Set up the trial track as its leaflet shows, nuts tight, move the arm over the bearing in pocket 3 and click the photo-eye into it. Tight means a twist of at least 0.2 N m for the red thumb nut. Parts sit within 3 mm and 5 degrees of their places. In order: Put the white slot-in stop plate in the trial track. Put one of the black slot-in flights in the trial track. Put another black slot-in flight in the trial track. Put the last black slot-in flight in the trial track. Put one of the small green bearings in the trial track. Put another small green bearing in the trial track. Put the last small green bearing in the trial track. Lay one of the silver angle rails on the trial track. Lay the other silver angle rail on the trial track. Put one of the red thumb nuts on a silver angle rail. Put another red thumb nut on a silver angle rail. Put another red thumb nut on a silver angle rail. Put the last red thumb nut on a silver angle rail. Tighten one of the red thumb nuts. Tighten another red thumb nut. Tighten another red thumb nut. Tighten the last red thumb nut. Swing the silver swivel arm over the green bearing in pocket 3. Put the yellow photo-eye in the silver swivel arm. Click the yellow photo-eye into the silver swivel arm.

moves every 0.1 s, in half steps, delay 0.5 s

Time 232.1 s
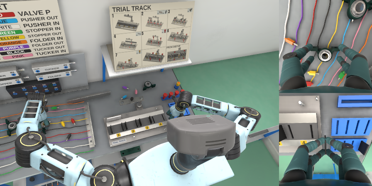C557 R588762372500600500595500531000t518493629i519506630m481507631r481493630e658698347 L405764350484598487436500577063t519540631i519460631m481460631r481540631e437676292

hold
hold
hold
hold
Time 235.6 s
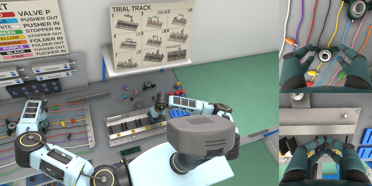C557 R565766371503600501595497531005t518490629i519511631m481511631r481490630e639707354 L405764350484598487436500577063t519540631i519460631m481460631r481540631e437676292

hold
hold
Rt500498501
Rr500498501
R501496497
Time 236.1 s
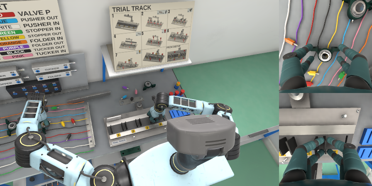C557 R566766370503600501595497531006t518489629i519511631m481511631r481489630e639707354 L405764350484598487436500577063t519540631i519460631m481460631r481540631e437676292

R501484497t500498501r500497501
R501464497
R506434498r500499500
R519416500i500502500m500502500r500499500
R554430503t500500501
R592462505498500501500t500499501i500502500m500502500
R623492508
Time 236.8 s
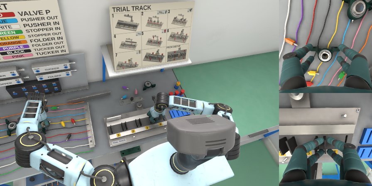C557 R565765370503600501595497531007t518488630i519511631m481511631r481488631e639707355 L405764349484598487436500577063t519540631i519460631m481460631r481540631e437676292

R638510509499500503500i500501500
R642520508
R642522508
R642524508498500501500
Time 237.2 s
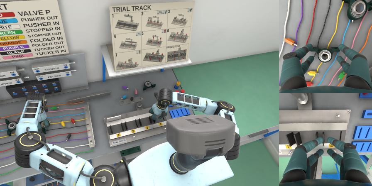C557 R570753371503600501595497531010t518487631i519513631m481513631r481487631e646702354 L405764349484598487436500577063t519540631i519460631m481460631r481540631e437676292

R640522508
R638522509
R633520508501500502500
R618518507
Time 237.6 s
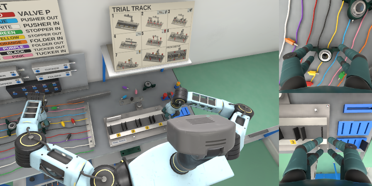C557 R591755373501600501595499531011t518486631i519514631m481514631r481487631e664691344 L405764349484598487436500577063t519540631i519460631m481460631r481540631e437676292

R596514504
R562508503500500500500
hold
hold
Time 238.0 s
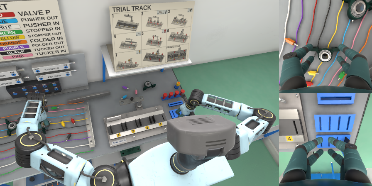C557 R613759374501600500595499531011t518486631i519514631m481514631r481487631e674678333 L405764349484598487436500577063t519540631i519460631m481460631r481540631e437676292

hold
hold
hold
hold
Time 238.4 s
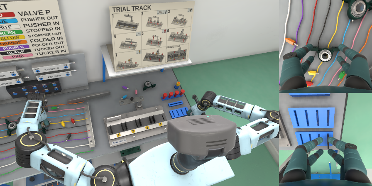C557 R627761375500600500595500531011t518486631i519514631m481514631r481487631e677671328 L405764349484598487436500577063t519540631i519460631m481460631r481540631e437676292

R499500498
hold
R499500498
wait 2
R499512496
R499524496
R499534496
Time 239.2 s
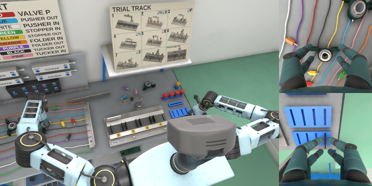C557 R628762375500600500595500531011t518486631i519514631m481514631r481487631e677671328 L405764350484598487436500577063t519540631i519460631m481460631r481540631e437676292

R501534497
R501526497
hold
hold
hold
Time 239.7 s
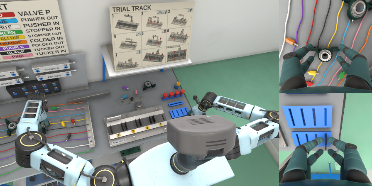C557 R628764375500600500595500531011t518486631i519514631m481514631r481487631e676672329 L405764349484598487436500577063t519540631i519460631m481460631r481540631e437676292

hold
Rt500505500i500495500m500495500r500504500
hold
Rt500505500m500495500r500504500
